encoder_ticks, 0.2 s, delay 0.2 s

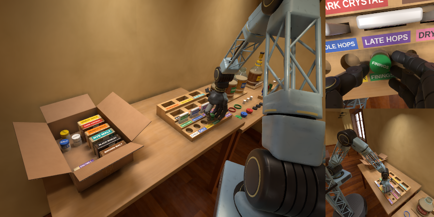R joints 78 38 10 108 -11 34 66, 270 -606 61, 0 -2 -100, -61 -79 2, 40, tips 0 -33 176, 30 31 178, 0 31 178, -30 30 178. Torso joints 503. Base. Camera 231 338 667, 32 -78 -54, -91 -40 5
2940,2478,2159,3278,1920,2431,2798,40,0,-33,176,30,31,178,0,31,178,-30,30,178,503,0,0,2048

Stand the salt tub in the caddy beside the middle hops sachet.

2974,2401,2219,3271,1914,2525,2695,40,0,-33,176,30,31,178,0,31,178,-30,31,178,504,0,0,2048
